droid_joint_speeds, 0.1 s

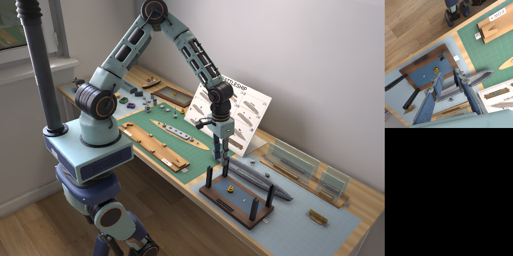R joints -6 42 -59 117 53 45 109, 369 -297 146, 6 -7 -100, 24 97 -5, 36. Torso joints 408. Base. Camera -414 -934 936, 58 60 -55, 73 -68 4

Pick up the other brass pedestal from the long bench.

[-0.29, -0.59, 0.31, 0.58, 0.03, -0.83, -1.24, 0.74, 0.000, 0.000, 0.000, 0.00]
